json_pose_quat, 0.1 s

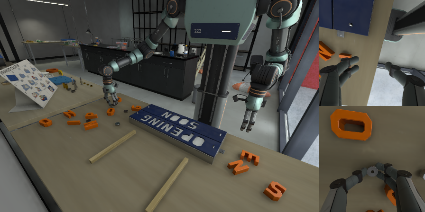R 374 -531 18, -1 5 -100, -17 98 5, 18, tips 0 -19 145, 12 16 146, -12 17 147. L 216 258 106, 0 0 -100, -99 -14 0, 60, tips 0 39 146, 12 -38 146, -12 -38 147. Base. Camera 902 255 479, -72 -52 -46, -59 80 3
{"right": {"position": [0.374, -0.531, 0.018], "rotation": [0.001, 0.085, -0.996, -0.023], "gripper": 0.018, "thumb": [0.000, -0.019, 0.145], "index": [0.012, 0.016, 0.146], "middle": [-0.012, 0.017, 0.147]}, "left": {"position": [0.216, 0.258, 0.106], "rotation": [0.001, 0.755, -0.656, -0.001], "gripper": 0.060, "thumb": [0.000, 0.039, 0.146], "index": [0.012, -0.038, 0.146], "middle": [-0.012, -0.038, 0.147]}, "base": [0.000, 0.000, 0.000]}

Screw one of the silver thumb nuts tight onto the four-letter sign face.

{"right": {"position": [0.374, -0.531, 0.024], "gripper": 0.004, "thumb": [0.000, -0.008, 0.142], "index": [0.012, 0.009, 0.144], "middle": [-0.012, 0.009, 0.144]}, "left": {"position": [0.216, 0.257, 0.106], "index": [0.012, -0.038, 0.147], "middle": [-0.012, -0.037, 0.147]}}
